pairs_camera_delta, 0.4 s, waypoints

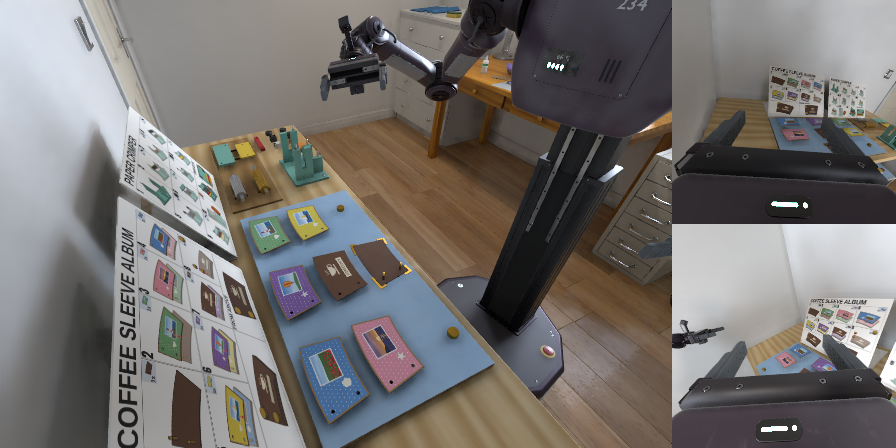R 35 -277 669, -8 70 -71, -97 10 20, 110. L 393 77 357, -99 14 0, -11 -74 67, 110. Base. Camera 571, -3 -77 -64

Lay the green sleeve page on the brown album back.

R: position x=+1 y=-1 z=+0 rotation rx=+0.0 ry=-0.1 rz=+0.1 | L: position x=+1 y=-1 z=+0 rotation rx=-0.1 ry=-0.1 rz=+0.1 | base forward=+59 left=-9 turn_left=+3.8
